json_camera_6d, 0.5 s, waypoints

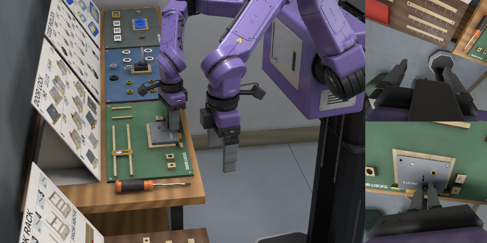R -31 10 1856, 2 86 51, -43 -46 78, 14. L 86 70 1341, 1 86 51, -27 -49 83, 94. Base. Camera 993, -1 -86 -51
{"right": {"position": [-0.031, 0.010, 1.856], "rotation": [-0.904, 0.232, -0.358, -0.426, -0.459, 0.780], "gripper": 0.014}, "left": {"position": [0.086, 0.070, 1.341], "rotation": [-0.963, 0.150, -0.222, -0.268, -0.491, 0.829], "gripper": 0.094}, "base": [0.000, 0.000, 0.000]}

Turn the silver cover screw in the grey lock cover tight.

{"right": {"position": [-0.031, 0.010, 1.855], "rotation": [0.071, 0.513, -0.855, -0.997, 0.049, -0.054], "gripper": 0.014}, "left": {"position": [0.086, 0.070, 1.341], "rotation": [-0.963, 0.150, -0.223, -0.268, -0.491, 0.829], "gripper": 0.094}, "base": [0.000, 0.000, 0.000]}
